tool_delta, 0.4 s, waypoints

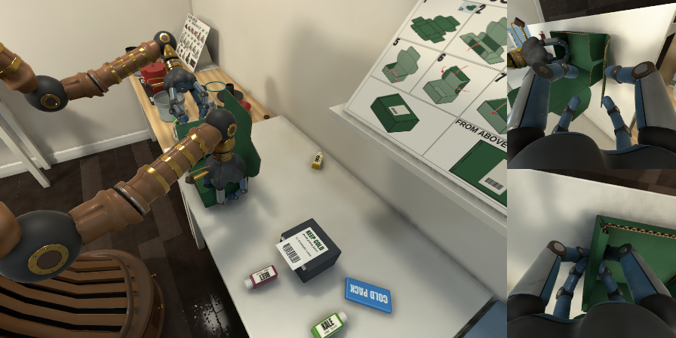R -72 631 519, 0 100 0, 13 0 99, 8, tips 0 -15 173, 13 4 172, 1 13 171, -13 -6 170. L -211 497 789, 37 71 -59, -84 53 11, 75, tips 0 47 179, 47 0 179, 0 -47 179, -47 0 179. Base. Camera 651, 2 70 72, 100 -3 0

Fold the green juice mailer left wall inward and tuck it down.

R501499509500501500492t500509495i486496492m500486492r511506494 L441558468476486500499t500500500i500500500m500500500r500500500 B500500500
